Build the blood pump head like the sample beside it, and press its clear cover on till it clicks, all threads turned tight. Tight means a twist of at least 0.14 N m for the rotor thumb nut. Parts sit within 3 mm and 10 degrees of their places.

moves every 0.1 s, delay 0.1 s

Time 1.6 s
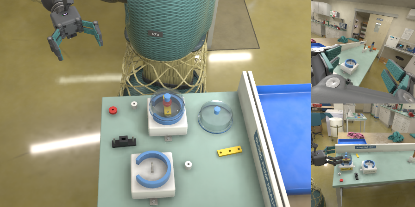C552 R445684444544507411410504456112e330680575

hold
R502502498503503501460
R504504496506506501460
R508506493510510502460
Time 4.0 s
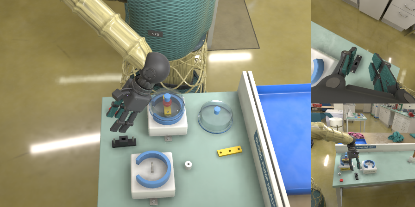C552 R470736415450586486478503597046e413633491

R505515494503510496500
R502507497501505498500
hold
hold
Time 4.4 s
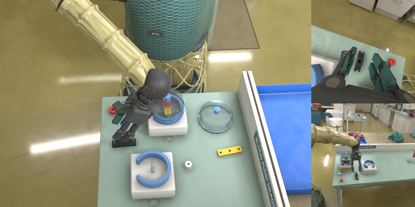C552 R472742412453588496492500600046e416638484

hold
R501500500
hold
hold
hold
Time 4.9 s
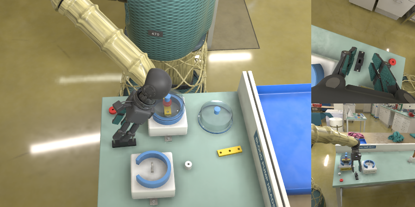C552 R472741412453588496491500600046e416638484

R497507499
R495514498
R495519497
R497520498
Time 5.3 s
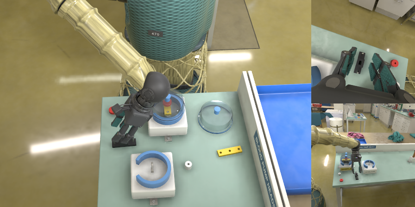C552 R471745412453588496491500600046e416640483

R499518500
R500514500
R500507500
hold
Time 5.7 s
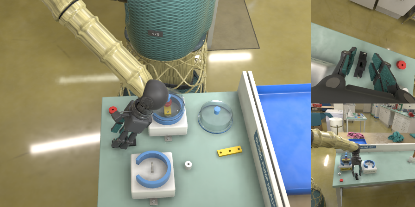C552 R470753411453588496491500600046e416643481

hold
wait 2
R500500501500500500460
R499500501500500500460
R499499500500500500460
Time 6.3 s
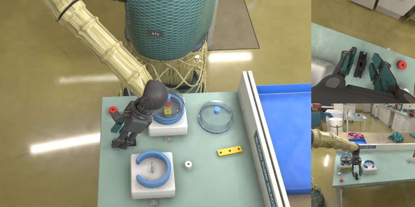C552 R470753412453588496491500600040e416643481

R500499500500500500470e496503499
Re496503499
R500499500
R501490500
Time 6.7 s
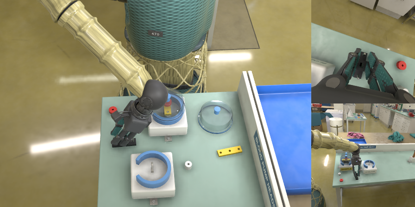C552 R470752412453588496491500600023e415644480

R501480499500499499500
R503472496500494499500
R506468492501489499500
R512466486501482500500
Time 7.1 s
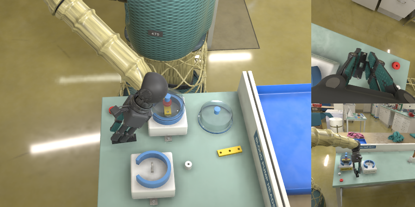C552 R470743410454589493485500599023e414641483

R515466481500476500500
R517467478500472499500
R518469476500470499500
R519474475499469499500
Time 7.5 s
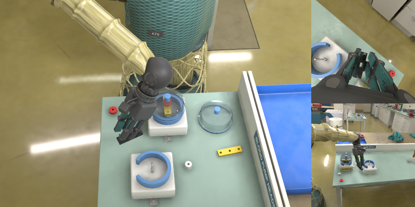C552 R477729402461589478450499587023e413638486

R520478476499469500500
R519481476499469500500
R519483475499469500500
R519488475499469499500
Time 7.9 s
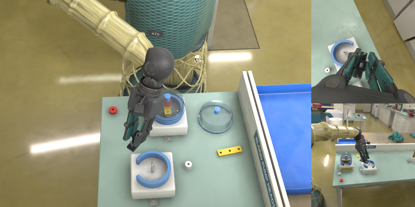C552 R485719391475589462417500555023e410639486

R519493476499469500500
R518498478499471500500
R516501481499474499500
R513506485499480499500
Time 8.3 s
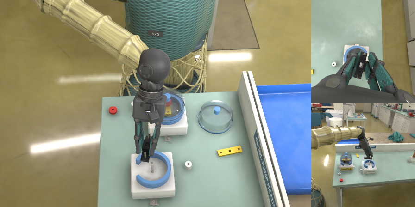C552 R493716381493589455401499514023e406646483

R509511490499486499500
R505516495499493500500
R502516498499497500500
R501511500
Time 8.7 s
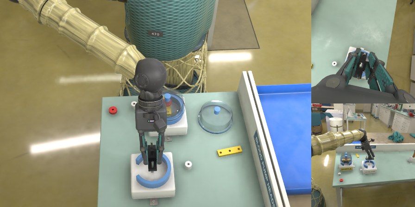C552 R496722377502588453400500497023e403653479

hold
hold
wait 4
R500500500
R499502500
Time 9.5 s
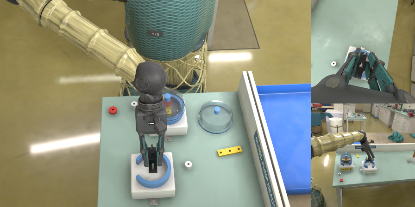C552 R496723377502588453400500496023e403654478

R499503500
R500504500
R500505500
R500506500
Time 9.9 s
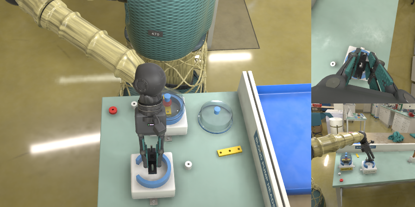C552 R496725377502588453400500496023e402654478

R500506500
R501505500
R501505500
R501505501
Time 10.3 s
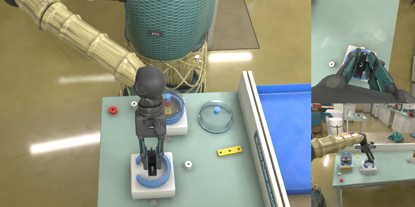C552 R496728377502588453400500496023e402655478

R500505501
R500505500
R500505500
R500505500
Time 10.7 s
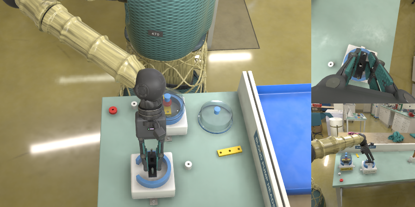C552 R496730377502588453400500496023e402656477

R500505500
R500505500
R501506500
R501505500
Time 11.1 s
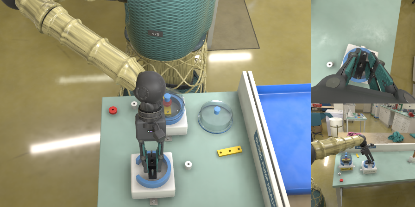C552 R496732377502588453400500496023e402657477

R500505500
R500505500e498505498
R500505500
R500505500
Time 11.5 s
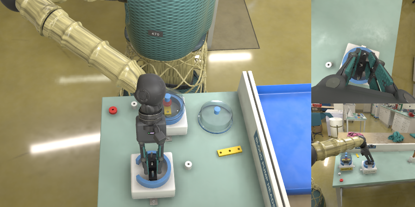C552 R496735377502588453400500496023e402658476

R500505501
R500505501
R500506500
R501506500
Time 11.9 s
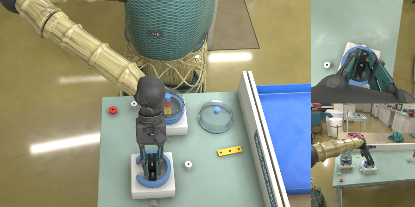C552 R496737377502588453400500496023e402659475

R501505500
R500505501
R500504501
hold
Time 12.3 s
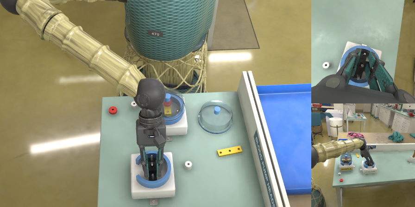C552 R496739377502588453400500496023e402660475

hold
R500500500
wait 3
R500500500500500500521
hold
hold
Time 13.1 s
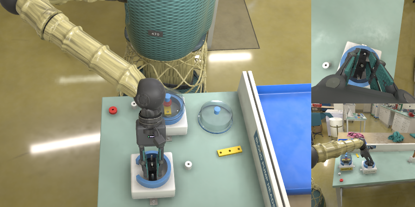C552 R496739377502588453400500496035e402660475

hold
R501497500
R501488500
R500478501
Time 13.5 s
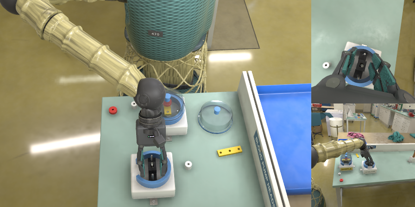C552 R496738377502588453400500496044e402660475

R499469502
R496468504
R488475510
R477484518501500500500
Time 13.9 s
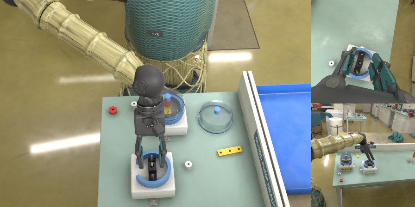C552 R495726378502588453400500496044e401655478

R465491527
R459498537502500500500
R460503545
R467508551502500501500
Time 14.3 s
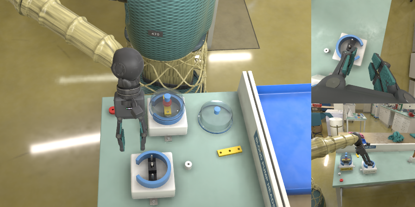C552 R480723391502589454400501496044e387652489

R476513555503500501500
R485519557e471503526
R495524557503500500500
R504527557
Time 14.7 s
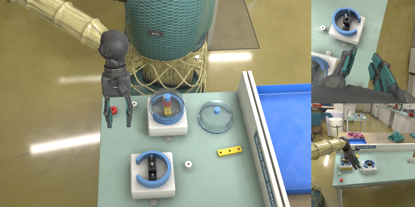C552 R471729415502590456400500496044e372652503

R512529556503500500500
R516529552
R517527545e507498495
R516523536502500501500e509499491
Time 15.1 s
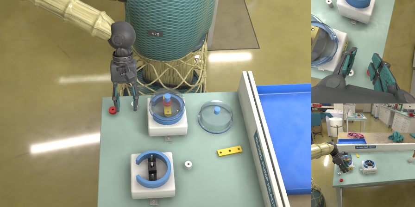C552 R475741438502591458400500496044e369651507

R512517526
R508510516
hold
R501501502
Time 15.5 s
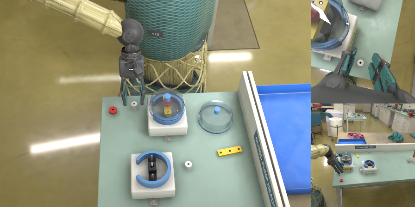C552 R480747448501591459400500496044e372651504

hold
hold
hold
R501507497
R501513495501501499500
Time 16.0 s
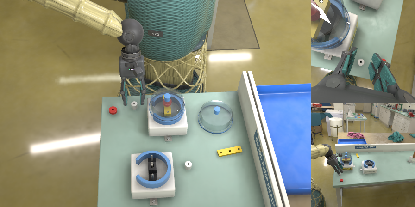C552 R480748448501591459400500496044e372651504

R501516495
R500513498500500500500
R500507500
hold
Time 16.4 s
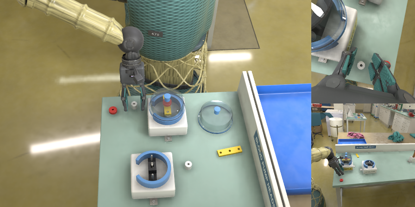C552 R480754447502592460400500497044e373653501

hold
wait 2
R500500500500500500460
R500501500500500500460
R500501500500500500460
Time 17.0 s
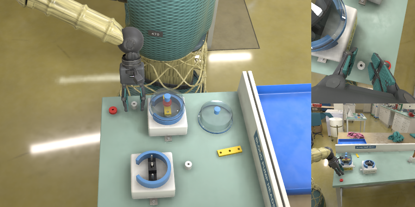C552 R480754447502591460400500496032e373653500

hold
hold
R500498500
R500489499
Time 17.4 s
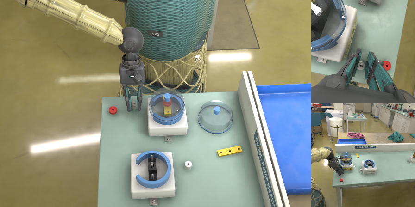C552 R480754447502592460400500496019e373654500

R499479498
R495471490
R490468479
R483468466e489501511
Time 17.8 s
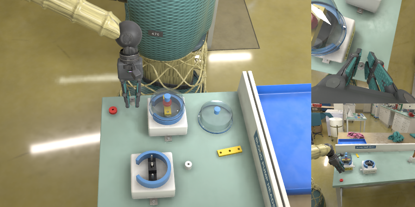C552 R478744443502591460400500496019e372651505

R480468455e490505506
R483469449e498503499
R490470446499500501500e507501491
R500473443
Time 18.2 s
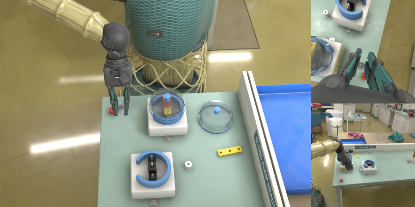C552 R471731424502592460400501496019e369652507

R511477442
R523483444
R533489449
R542495456
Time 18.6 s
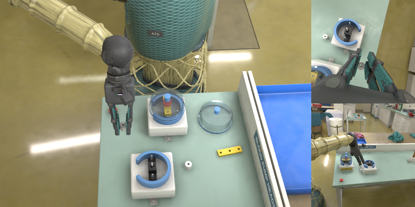C552 R476722400501592461400500496019e379651497

R545501464
R539507474
R529512483
R515516491
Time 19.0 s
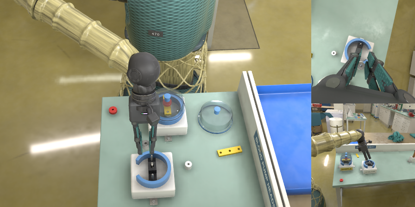C552 R493723385501592460400499497019e398652483

R506518497
R502512500
hold
hold
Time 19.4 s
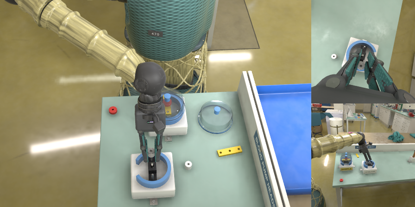C552 R495729383501591459400500496019e401654479

hold
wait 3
R500501500
R500502500
R500504501500499499500
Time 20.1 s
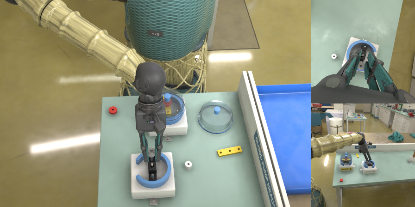C552 R495729384501591460400500496019e401654479

R501504501
R500505500
R500505499
R500505500
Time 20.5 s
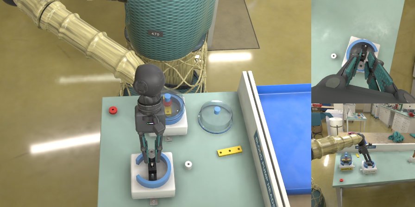C552 R495731384502591460400501496019e401655479

R500504500
R500504500
R501505500
R501506500
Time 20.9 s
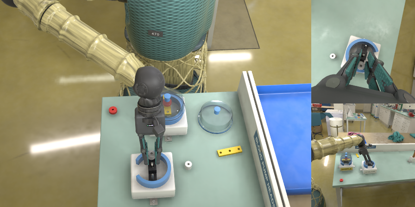C552 R495733384502591459400501496019e401656478

R500505501
R500505501
R500505500
R500506500
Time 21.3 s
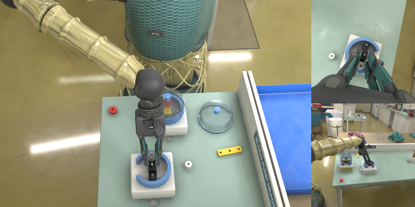C552 R495735384502591459400501496019e401656478

R500505500
R500504500
hold
hold
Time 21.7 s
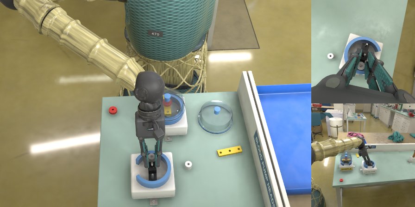C552 R495738384502591460400501496019e401657477

hold
R501499501500500500512
hold
R500500500
hold
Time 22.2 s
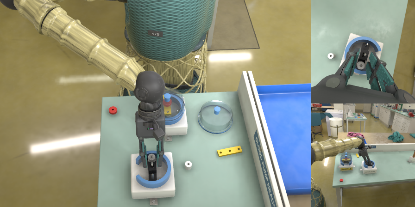C552 R496737384502591460400501496032e401657477

R500498500
R500490500
R501481500
R502472501499501500500
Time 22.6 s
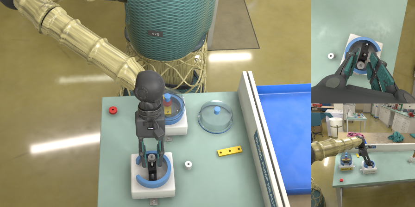C552 R495736384502591460400501495031e401657477

R504468501
R514471503498502500500e511488503
R525480505497505500500e521487499
R536489506495507501500
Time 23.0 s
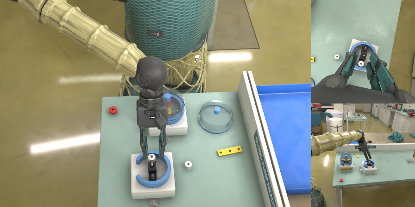C552 R498723384502591458400501497031e403652480

R541494507494507501500
R538505507495507500500
R532515505496506500500
R525531504496504500500
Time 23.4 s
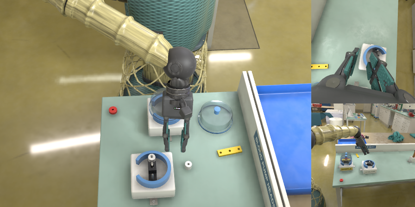C552 R514721387496587452400500508031e417645478

R520544504497503500500
R514546503498502500500
R509541501499502500500
R505530502499501500500
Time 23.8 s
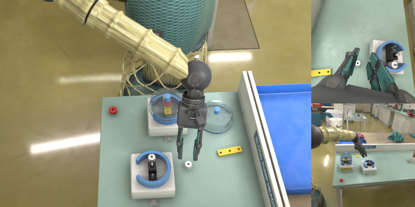C552 R523738388493585448401500513031e428648473

R503520501
R501509501
hold
hold
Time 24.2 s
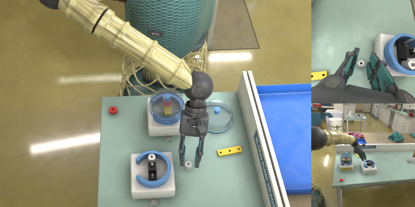C552 R525747389492585447401500514031e431651470

hold
hold
R499506497500500500513
R498512494
R499515495
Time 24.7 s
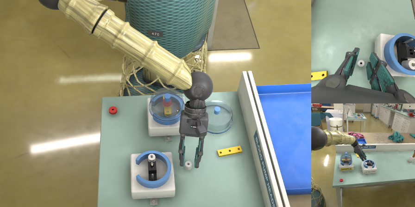C552 R524748388493585447401500514032e431652470

R500513498
R500507500
hold
hold
